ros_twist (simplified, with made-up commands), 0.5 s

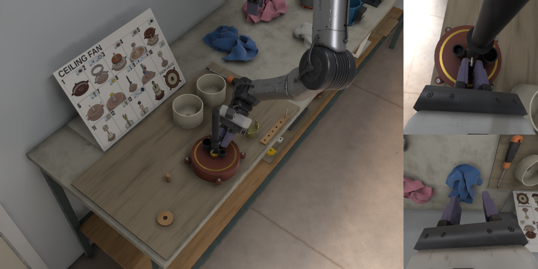R 60 -56 248, 0 0 -100, 67 74 0, 45. L 320 357 84, 62 44 -65, 57 -82 0, 13. Base. Camera 615 1105 1105, -19 -60 -78, -96 30 0

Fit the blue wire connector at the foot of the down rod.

right_twist: {linear: {x: 0.000, y: 0.000, z: 0.000}, angular: {x: 0.00, y: 0.00, z: 0.00}}
right_gripper: {position: 0.045}
left_twist: {linear: {x: -0.021, y: -0.014, z: 0.006}, angular: {x: 0.00, y: 0.00, z: 0.00}}
left_gripper: {position: 0.014}
cmd_vel: {linear: {x: 0.000, y: 0.000}, angular: {z: 0.000}}
